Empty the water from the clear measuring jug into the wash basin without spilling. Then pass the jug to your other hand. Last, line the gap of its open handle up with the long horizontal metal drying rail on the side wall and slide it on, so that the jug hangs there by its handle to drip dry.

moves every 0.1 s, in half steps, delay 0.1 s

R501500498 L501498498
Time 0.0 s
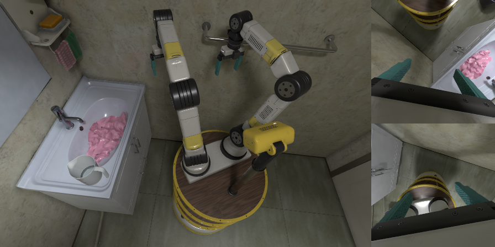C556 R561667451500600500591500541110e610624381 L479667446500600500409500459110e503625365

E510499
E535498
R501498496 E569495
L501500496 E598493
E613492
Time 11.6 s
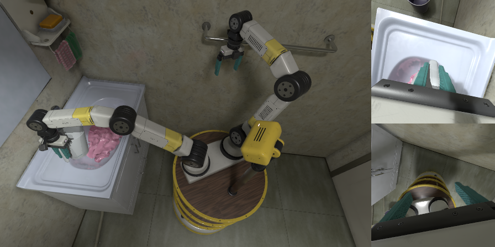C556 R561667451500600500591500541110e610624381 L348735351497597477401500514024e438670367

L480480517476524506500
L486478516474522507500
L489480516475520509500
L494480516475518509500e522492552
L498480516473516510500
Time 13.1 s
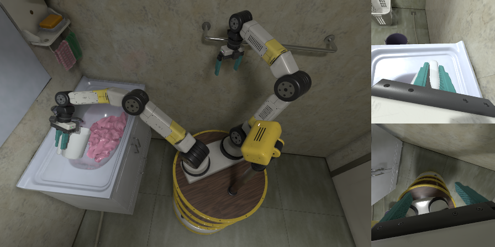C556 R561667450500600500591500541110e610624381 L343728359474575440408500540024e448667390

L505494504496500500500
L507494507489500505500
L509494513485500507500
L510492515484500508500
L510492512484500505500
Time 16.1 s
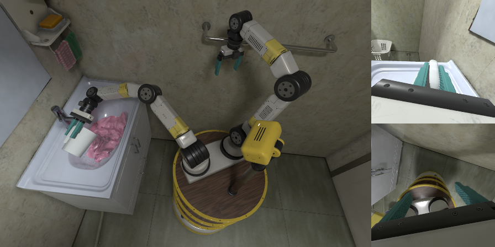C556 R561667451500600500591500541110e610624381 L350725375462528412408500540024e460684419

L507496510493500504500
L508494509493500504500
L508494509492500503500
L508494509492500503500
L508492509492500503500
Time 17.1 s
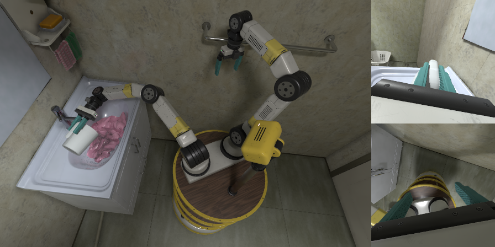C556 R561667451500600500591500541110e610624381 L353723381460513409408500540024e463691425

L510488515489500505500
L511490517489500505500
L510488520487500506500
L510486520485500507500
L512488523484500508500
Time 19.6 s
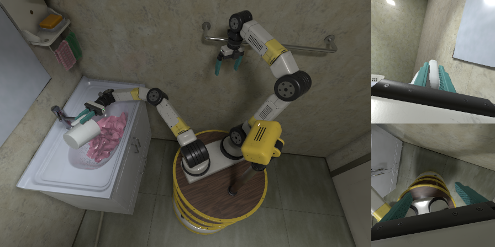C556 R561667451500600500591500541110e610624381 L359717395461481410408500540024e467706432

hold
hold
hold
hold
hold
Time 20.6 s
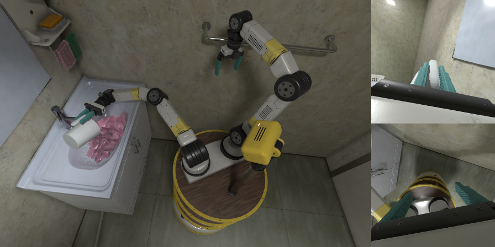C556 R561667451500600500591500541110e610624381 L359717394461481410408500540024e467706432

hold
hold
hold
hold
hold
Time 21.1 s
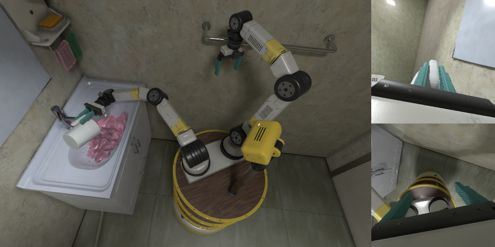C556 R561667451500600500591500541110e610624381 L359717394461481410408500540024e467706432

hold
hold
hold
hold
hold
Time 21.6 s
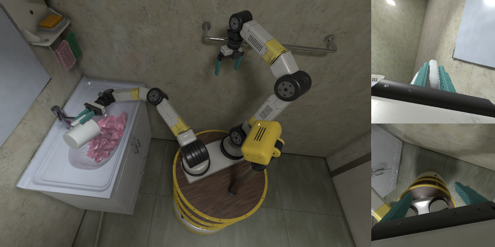C556 R561667451500600500591500541110e610624381 L359717394461481410408500540024e467706432

hold
hold
hold
hold
hold
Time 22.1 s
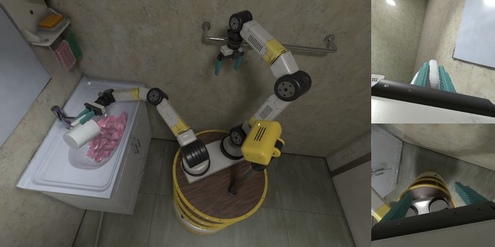C556 R561667451500600500591500541110e610624381 L359717394461481410408500540024e467706432

hold
hold
hold
hold
hold
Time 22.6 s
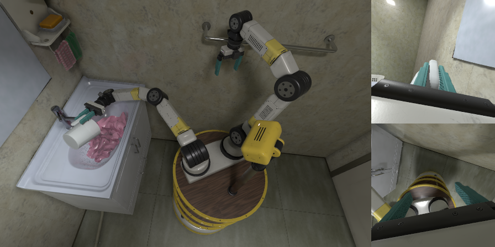C556 R561667451500600500591500541110e610624381 L359717394461481410408500540024e467706432

hold
hold
hold
hold
hold
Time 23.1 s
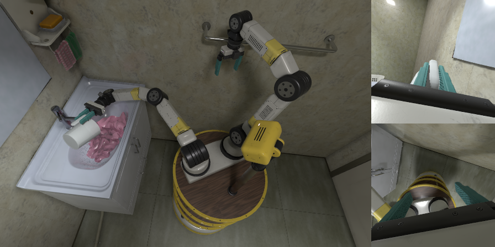C556 R561667451500600500591500541110e610624381 L359717394461481410408500540024e467706432

hold
hold
hold
hold
hold
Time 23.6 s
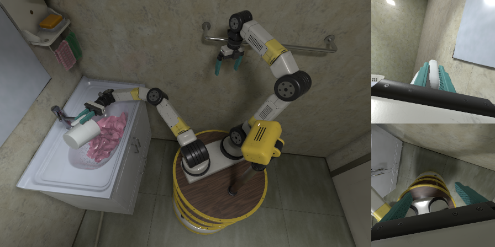C556 R561667451500600500591500541110e610624381 L359717394461481410408500540024e467706432

hold
hold
hold
hold
hold
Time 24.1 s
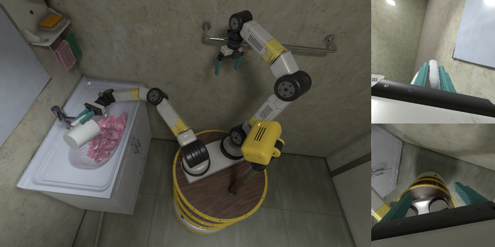C556 R561667451500600500591500541110e610624381 L359717394461481410408500540024e467706432

hold
hold
hold
hold
hold
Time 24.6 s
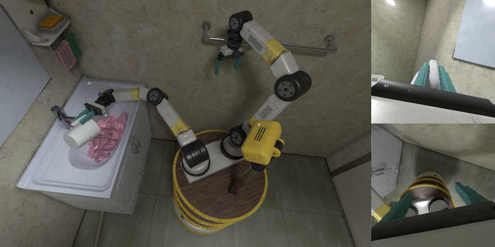C556 R561667451500600500591500541110e610624381 L359717394461481410408500540024e467706432

hold
hold
hold
hold
hold
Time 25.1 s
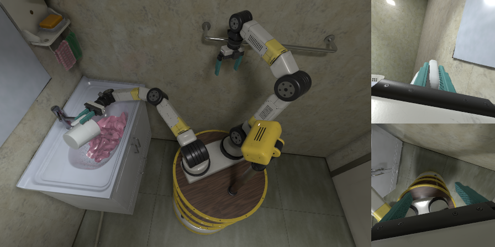C556 R561667451500600500591500541110e610624381 L359717394461481410408500540024e467706432

hold
hold
hold
hold
hold
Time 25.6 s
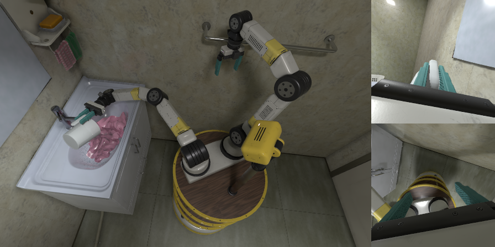C556 R561667451500600500591500541110e610624381 L359717394461481410408500540024e467706432

hold
hold
hold
hold
hold
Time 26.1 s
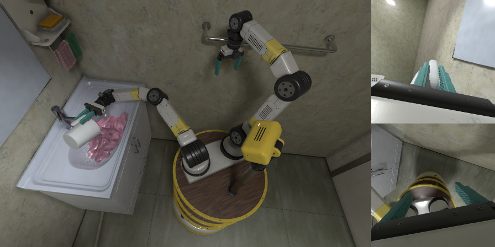C556 R561667451500600500591500541110e610624381 L359717394461481410408500540024e467706432

hold
hold
hold
hold
hold
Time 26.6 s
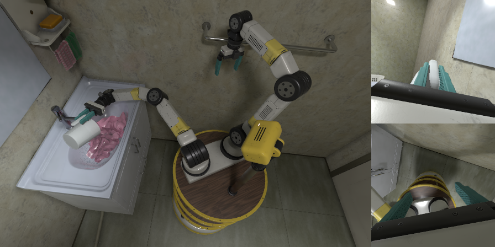C556 R561667451500600500591500541110e610624381 L359717394461481410408500540024e467706432

hold
hold
hold
hold
hold
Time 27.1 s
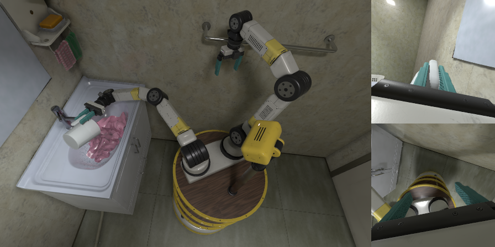C556 R561667451500600500591500541110e610624381 L359717394461481410408500540024e467706432

hold
hold
hold
hold
hold
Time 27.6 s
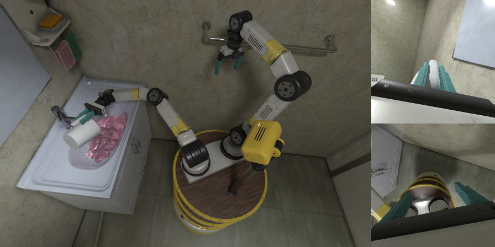C556 R561667451500600500591500541110e610624381 L359717394461481410408500540024e467706432

hold
hold
hold
hold
hold
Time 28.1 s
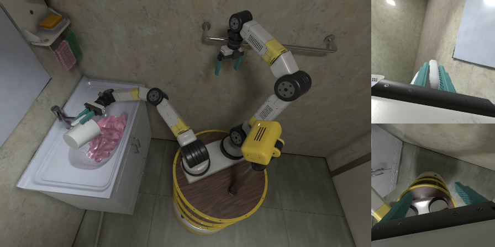C556 R561667451500600500591500541110e610624381 L359717394461481410408500540024e467706432

hold
hold
hold
hold
hold
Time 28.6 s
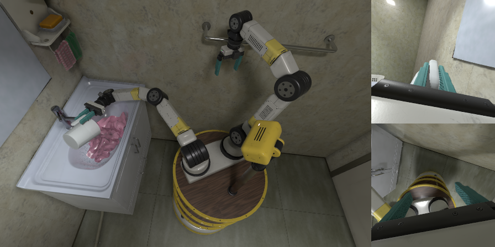C556 R561667451500600500591500541110e610624381 L359717394461481410408500540024e467706432

hold
hold
hold
hold
hold
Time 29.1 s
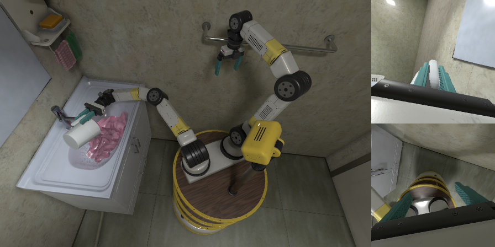C556 R561667451500600500591500541110e610624381 L359717394461481410408500540024e467706432

hold
hold
L500494493506500498500
L497488488513500494500
L495484482521500491500
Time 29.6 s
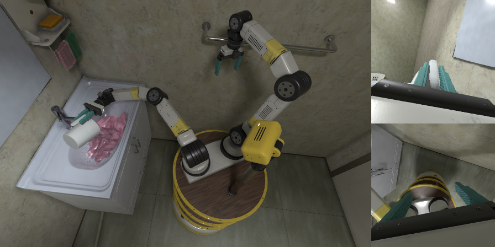C556 R561667451500600500591500541110e610624381 L358716393461486409408500540024e467702431

L493484478524500489500
L493484474527500487500
L490484470530500488500
L490484470532502487500
L489488472533504485500
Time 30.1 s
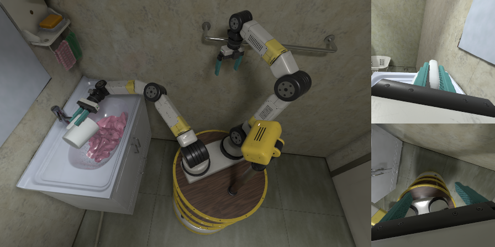C556 R561667451500600500591500541110e610624381 L355713386460516410408500540024e465684424

L490492473532508487500
L488494474529514486500
L487498480526520485500e514434462
L487500484525522486500e516436461
L497500492522524486500e523434459
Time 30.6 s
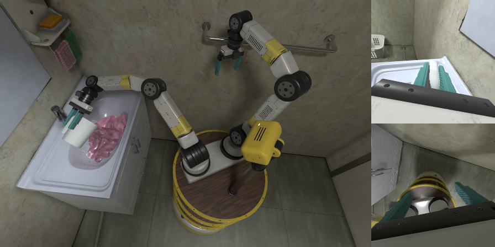C556 R561667451500600500591500541110e610624381 L351712380453545424415500553024e468665413

L511498498522528486500e533428455
L530496507519528485500
L548494515516528485500
L566494524516530485500
L579494530514530484500
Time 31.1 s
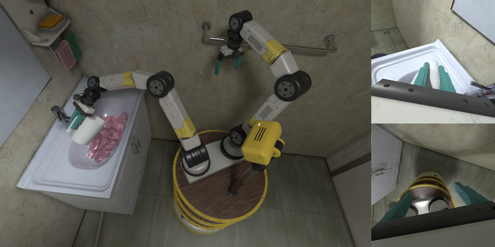C556 R561667451500600500591500541110e610624381 L360712384443564448433500574024e481643398

L588492533512528485500
L595492536511528484500
L599494539511526484500
L600494540509526485500
L601492542506524484500
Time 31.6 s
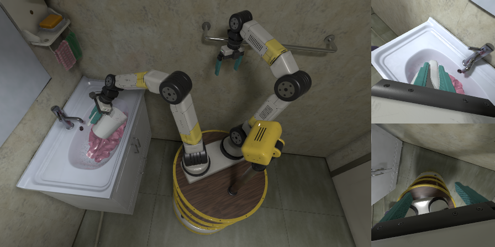C556 R561667451500600500591500541110e610624381 L386711394441576472456500590024e497628373

L601492542506522484500
L599494543506522484500
L600494540505522485500
L601492542503520486500
L601494542503518486500
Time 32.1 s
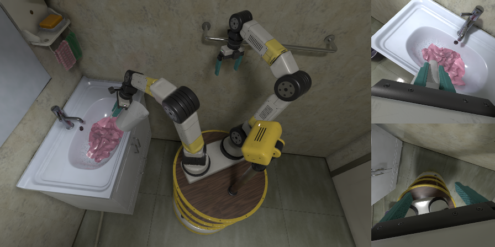C556 R561667451500600500591500541110e610624382 L413710407448584488477500597024e500624349

L599494543503518486500
L599494543502520484500
L602496544500520486500
L602496544500518486500
L601496542500516486500e495502496
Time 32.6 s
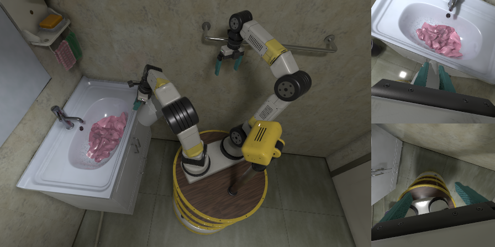C556 R561667451500600500591500541110e610624382 L441709419457590498496500600024e500625341

R502500499 L601496542500516486500
R500506500502494503500 L600496545500518486500
R499512503503488505500 L600498545500518486500
R499516503505484508500 L602498544497516485500
R499520506507480510460 L601500542497516485500
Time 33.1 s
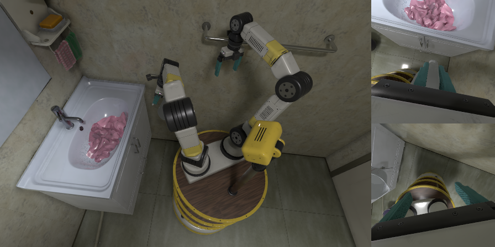C556 R561669451496600502588502548110e611624380 L468709432470595504514500599024e501625344

R498526508509476511460 L601500542497516485500
R495530508510472512460 L601500542497516485500
R495530508509470513460 L601502542496516483500
R494530509509470513464 L601504542496516483500
R495530510510470512500 L601506542496516483500
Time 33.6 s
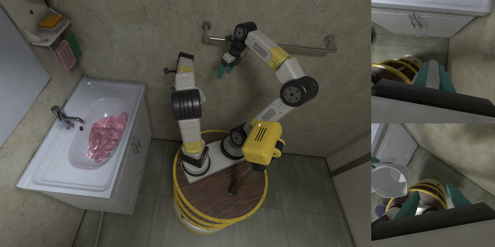C556 R560678454484598507571507570070e616625375 L496710444484599504529501596024e507623355

R495530508510470512500 L600508540495516482500
R496528505510472512500 L596510538493516478500
R496526505508474512500 L587514534491514479500
R496522505507478510500 L567516526491510479500
R496516505505484508500 L547518517492506481500e523506542
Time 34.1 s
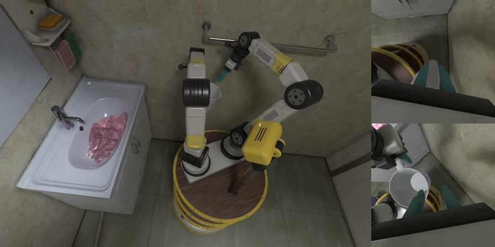C556 R558686457470595509550507586045e619627373 L521714454502600498542501591024e515624370

R497512502504488507500 L527514509495504484500
R497508499503490505500 L514512503497502488500
L502506499497500492500
hold
hold
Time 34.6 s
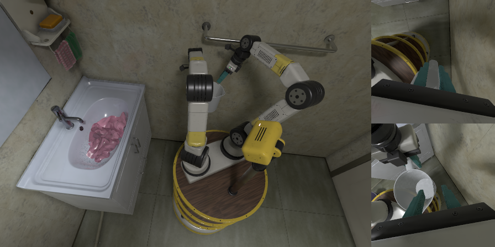C556 R558688458466594509543507590045e620627373 L524716456511599495544500590024e517625374

R501500497 L501498497
hold
hold
R500498496
R498498494 L498500497
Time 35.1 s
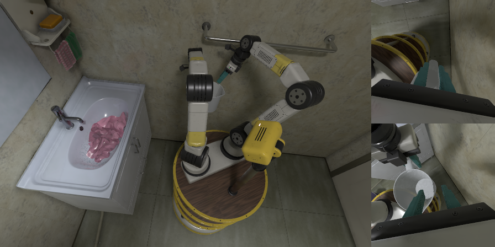C556 R558688458466594509544507590045e620627373 L525716456511599495543500590024e517625374

hold
hold
R501498497
hold
hold
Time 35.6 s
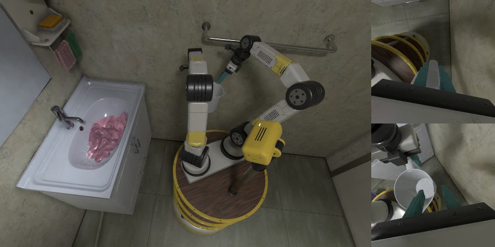C556 R558688457466594509544507590045e620627372 L524717455511599495543500590024e517625374

E492498
E470493
E437484
E404476
E380469
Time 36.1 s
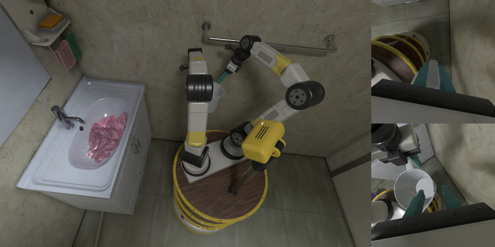C556 R558688457466594509544507590045e620627372 L524717455511599495543500590024e517625374

E370467
E376468
E397474
E431482
hold
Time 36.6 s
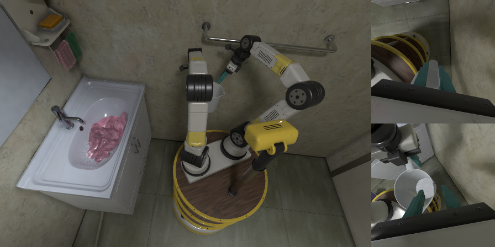C556 R558688457466594509544507590045e620627372 L524717455511599495543500590024e517625374

L501498496500500498500
hold
hold
hold
hold
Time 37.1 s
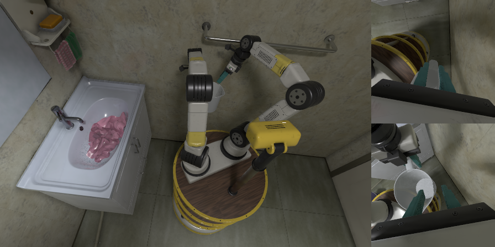C556 R558688457466594509544507590045e620627372 L524717455511599495543500590024e516625374

hold
hold
hold
hold
hold
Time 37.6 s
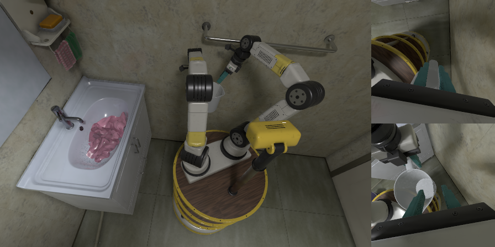C556 R558688457466594509544507590045e620627372 L524717455511599495543500590024e517625374

hold
hold
R494516499
R488532501502498500500
R484546502
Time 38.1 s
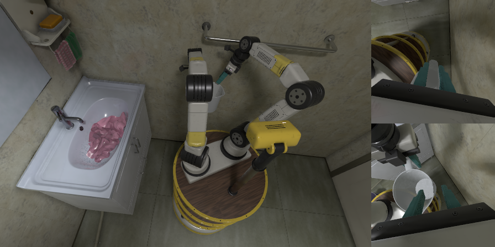C556 R556691458466594509543507590045e620627373 L524717455511599495543500590024e517625374

R481552504500500500485
R484550502500500500500
R486544502
R488532501
R492522499
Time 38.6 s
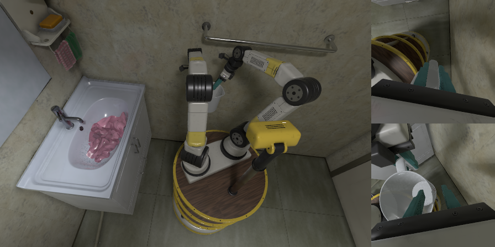C556 R552704459466594509543507590030e618626377 L524717455511599495543500590024e517625374

R496510498
R498502498
hold
R500498498502500500470
R500498498
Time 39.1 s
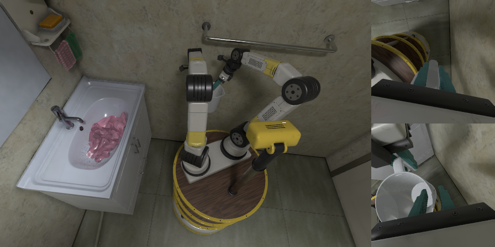C556 R552706459466594510543506590010e617626377 L524717455511599495543500590024e517625374

hold
R500500498500500500500
hold
hold
hold
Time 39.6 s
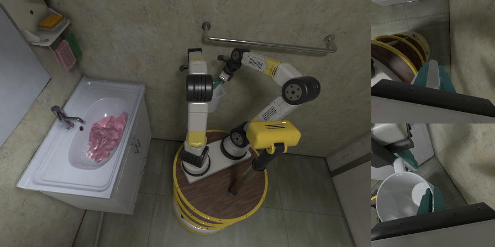C556 R551706459466594509542506590007e617626377 L524717455511599495543500590024e517625374

hold
hold
hold
hold
hold
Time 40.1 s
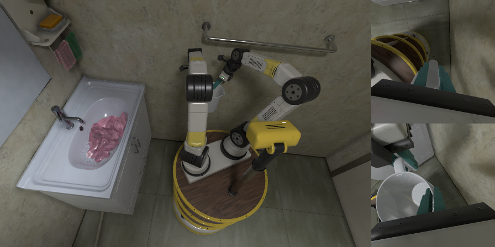C556 R552706459466594509542506590007e617626377 L524717455511599495543500590024e517625374

hold
hold
hold
hold
hold
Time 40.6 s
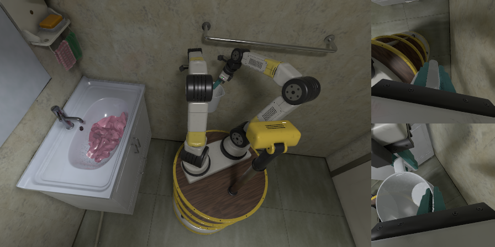C556 R552706459466594509542506590007e617626377 L524717455511599495543500590024e517625374

hold
hold
hold
hold
hold
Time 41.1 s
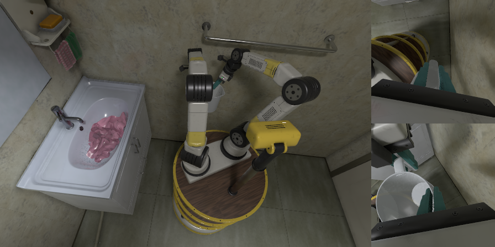C556 R552706459466594509542506590007e617626377 L524717455511599495543500590024e517625374

hold
hold
L498498498500502500540
hold
L500498496
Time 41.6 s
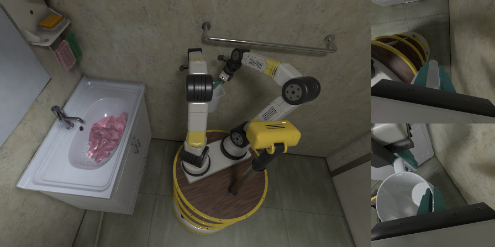C556 R551706459466593510543507590007e617626377 L524717456511599495543500590024e517625374

hold
hold
hold
hold
hold
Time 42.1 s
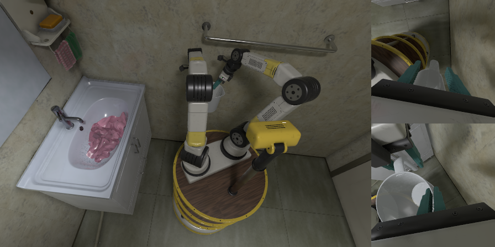C556 R552706459466594510543506590007e617626377 L524717455511599495544500590064e517625374

L494498499
L481494506
R504492496500502500500 L466488514
R517478492502506502500 L454484519
R530462485504512502500 L447478520500500500540
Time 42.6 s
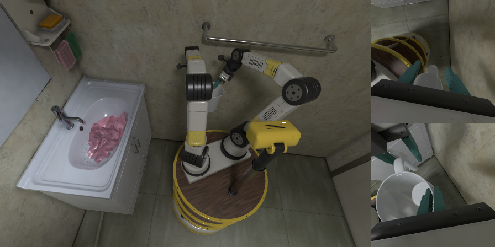C556 R553704459466593511545505589007e619626375 L518714459511599495544500590064e516626377

R542450480506518503500 L447468520500500500540
R551440477506522505500 L450464519500500500540
R559430474508524505500 L458466516500500500540
R565424473508526505500 L466472514500500500540
R570422471508528505500 L473478509502500500523
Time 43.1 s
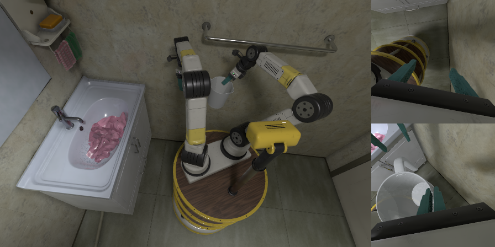C556 R568687453466591525562502578007e627633356 L505706464511599494544500590105e514627382

R569422473508528505500 L483486504
R567420473510528505500 L492492501
R568420471509528507500
R570422471507530507500
R571422472508530505500
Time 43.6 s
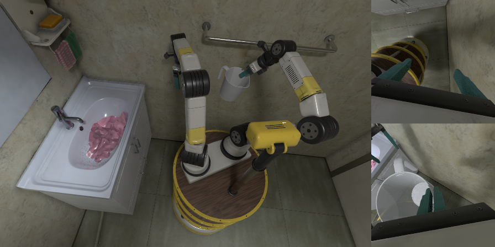C556 R587665446470586541581501558007e627640339 L503704465511599495544499590110e513628383

R570422471508528505500
R570420471510528505500
R569420473510528505500
R569420473510528505500
R571422472510530505500
